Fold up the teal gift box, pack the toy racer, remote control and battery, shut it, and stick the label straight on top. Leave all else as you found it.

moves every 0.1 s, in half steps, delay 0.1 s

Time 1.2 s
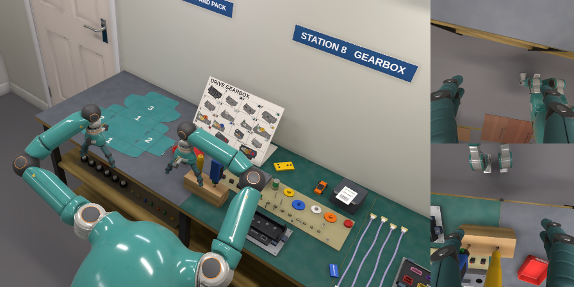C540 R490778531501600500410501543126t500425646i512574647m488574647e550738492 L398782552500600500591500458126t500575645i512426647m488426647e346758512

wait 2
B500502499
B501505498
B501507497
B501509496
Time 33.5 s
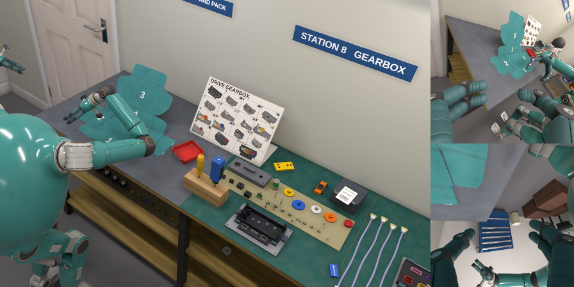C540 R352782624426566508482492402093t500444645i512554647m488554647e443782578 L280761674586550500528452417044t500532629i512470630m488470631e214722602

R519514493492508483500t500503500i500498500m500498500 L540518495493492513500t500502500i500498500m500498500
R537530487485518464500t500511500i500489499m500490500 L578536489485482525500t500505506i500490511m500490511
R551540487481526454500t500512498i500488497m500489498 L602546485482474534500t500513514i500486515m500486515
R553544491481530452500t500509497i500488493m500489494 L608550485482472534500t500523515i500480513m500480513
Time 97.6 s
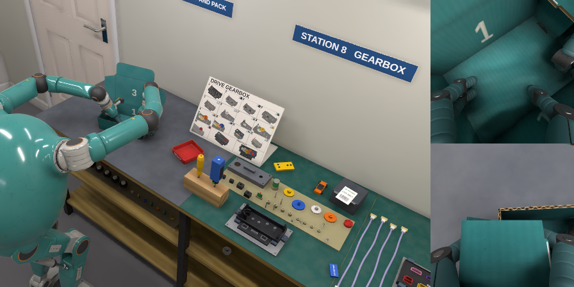C540 R432810630487590457404500529036t500473629i512524630m488528630e447751582 L400811652532591528558505419084t500551646i512450647m488449646e309760652

R508504500
R508502500
hold
R507504499 Lt500495500
hold
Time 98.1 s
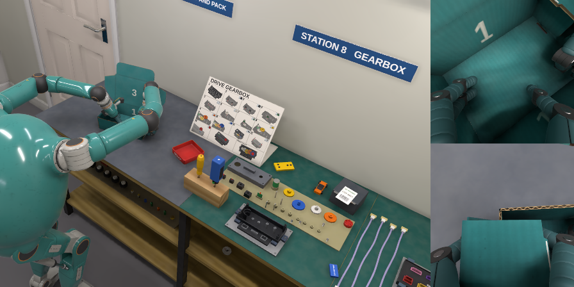C540 R432810630487589457404500529036t500473629i512524630m488528630e447751582 L400811652532591528558505419084t500551646i512450647m488449646e309760652

hold
R506502500
R506500500
hold
Lt500495500m500512501
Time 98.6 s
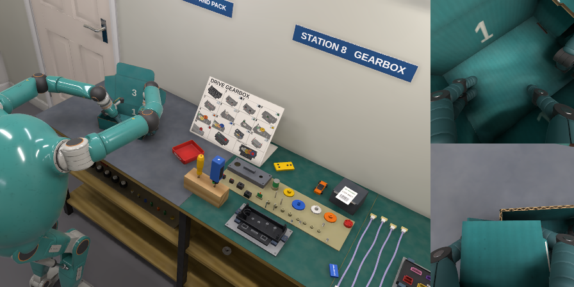C540 R432809630487589457405500530036t500473629i512524630m488527630e447751582 L400811652532591528558505419084t500551646i512450647m488449646e309760652

Rt500502500i500498500m500497500
hold
hold
R504502501t500502499i500499500
R504500501t500503499i500499500m500498500 Lm500512502
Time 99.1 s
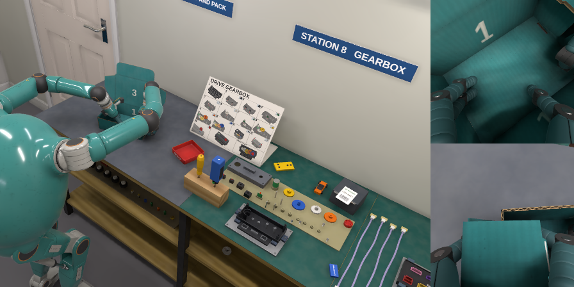C540 R433809630487589457405500530033t500474629i512522630m488525630e448751582 L400811652532590528558505419084t500551645i512450647m488450646e309760652

Rt500504499i500497500m500497500
Rt500505499m500496500
Rt500506498i500497500m500496500
Rt500507497i500497499m500495499
